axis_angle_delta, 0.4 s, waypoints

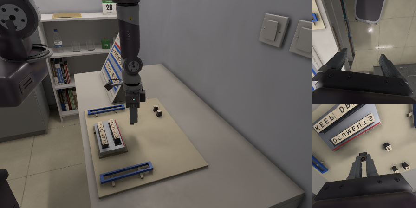R 141 -477 904, 0 0 -100, 100 -3 0, 17. L 351 -16 1031, 0 0 -100, 0 100 0, 94. Base. Camera -559 -495 1381, 86 -8 -51, -9 -100 2

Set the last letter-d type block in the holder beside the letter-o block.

right position: -7.0 3.9 0.1; rotation: 0.01 0.01 -1.00 24.0; gripper: 1.2
left position: -0.1 0.0 0.0; rotation: -0.57 -0.82 -0.03 0.1
base: 0.0 0.0 0.0
